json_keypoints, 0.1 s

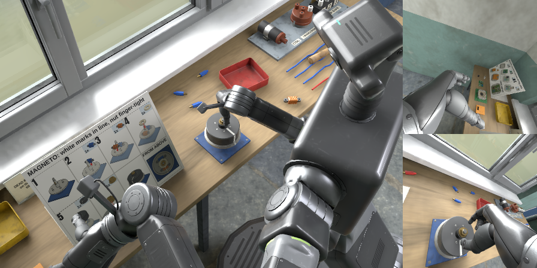R 364 -168 137, 0 0 -100, 66 -75 0, 25, tips 15 18 125, 15 74 126, 6 43 75, -10 40 66, -21 39 59. L 375 479 462, 76 -1 -65, 11 -98 14, 96, tips 15 12 123, 21 -106 124, 4 -106 125, -13 -107 122, -28 -104 102. Base. Camera -7 601 1237, 30 -50 -81, -87 -49 -2
{"right": {"points": [363.7, -168.1, 257.5, 349.0, -151.3, 137.4, 379.0, -185.3, 137.5], "thumb": [15.4, 18.5, 124.6], "index": [15.3, 74.2, 125.6], "middle": [5.9, 43.3, 74.6], "ring": [-9.9, 40.1, 65.9], "little": [-21.5, 39.3, 59.5]}, "left": {"points": [284.3, 480.1, 540.1, 382.0, 422.3, 470.2, 368.7, 536.4, 453.6], "thumb": [15.0, 12.0, 123.1], "index": [21.1, -105.6, 124.2], "middle": [3.9, -106.2, 125.3], "ring": [-12.6, -106.9, 121.5], "little": [-28.2, -104.4, 102.2]}, "base": [0.0, 0.0, 0.000]}

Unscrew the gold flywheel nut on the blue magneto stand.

{"right": {"points": [363.3, -167.8, 248.7, 350.8, -153.3, 128.6, 376.7, -182.8, 128.7], "thumb": [15.4, 22.5, 124.6], "index": [15.3, 68.2, 125.6], "middle": [5.8, 43.3, 74.8], "ring": [-10.0, 40.2, 66.4], "little": [-21.3, 39.3, 59.3]}, "left": {"points": [284.6, 480.4, 540.1, 382.2, 422.6, 470.0, 368.8, 536.7, 453.4]}, "base": [0.0, 0.1, 0.000]}
